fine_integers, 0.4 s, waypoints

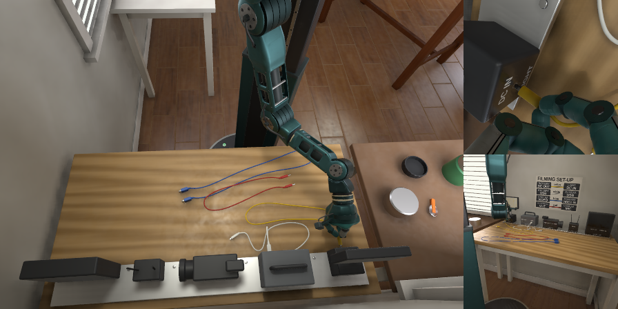R 338 477 63, 25 36 -90, -83 -39 -39, 13, tips 0 28 104, 7 4 149, -7 4 149. Base. Camera 678 224 967, -42 -20 -89, -49 87 3
33805,47739,6270,-23015,13895,-464,1289,0,2833,10363,677,391,14871,-700,404,14883,0,0,0

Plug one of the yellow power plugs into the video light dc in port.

33790,48425,5633,-23012,13899,-467,1059,0,2824,10371,-574,-323,13983,561,-316,13983,0,0,2
